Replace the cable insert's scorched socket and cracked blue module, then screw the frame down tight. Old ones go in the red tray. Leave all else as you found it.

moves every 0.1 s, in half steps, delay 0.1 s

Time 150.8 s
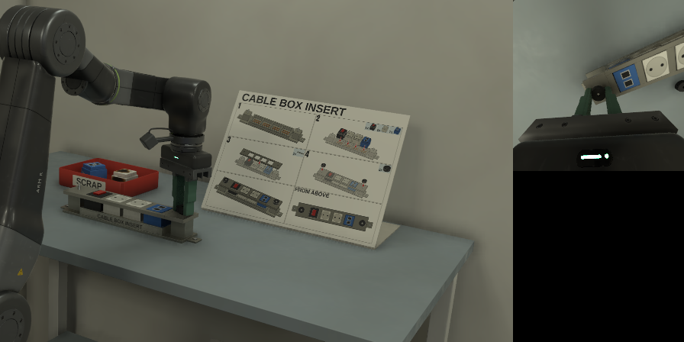C514 R470607595500600500432500573024e419520523

R499498497500590500500
R499498497500610500500
R499498497502614501500
R499498497502614501500
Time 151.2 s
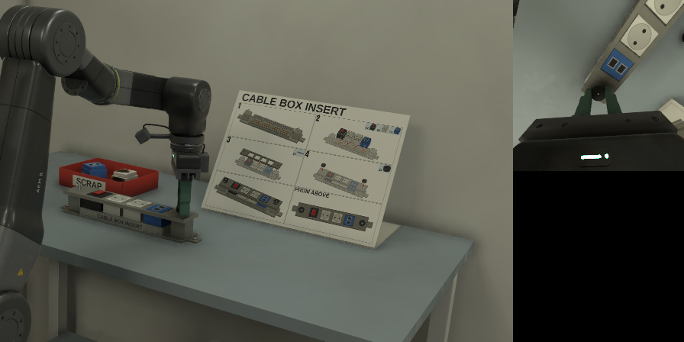C514 R470607595500600500490500600024e419520523

R499498497502614501500
R499498497502614501500
R499498497502616501500
R499498497502616501500
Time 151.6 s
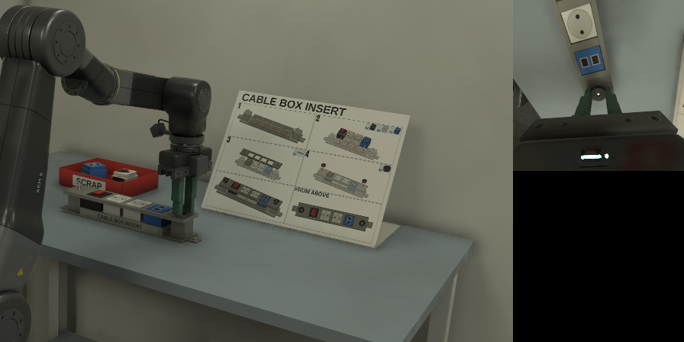C514 R470607595500600500568500574024e419520523

R499498497502616501500
R499498497502614501500
R499498497502614501500
R499498497502616501500
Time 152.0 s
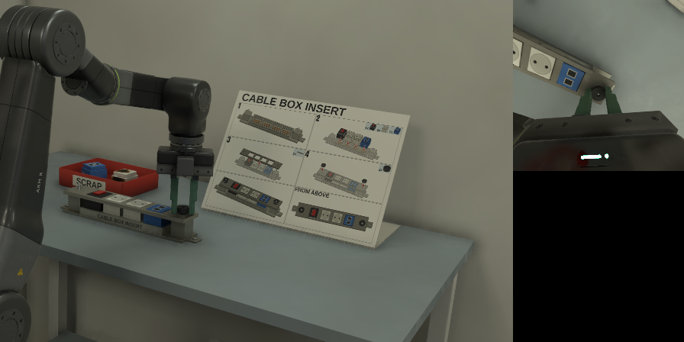C514 R470607595500600500600500498024e419520523

R499498497502616501500
R499498497502614501500
R499498497502614501500
R499498497502616501500
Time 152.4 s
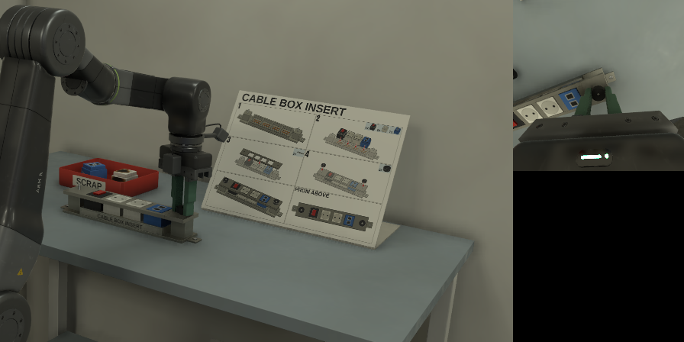C514 R470607595500600500565500424024e419520523

R499498497502616501500
R501498498502614501500
R501498498502614501500
R501498498500616500500
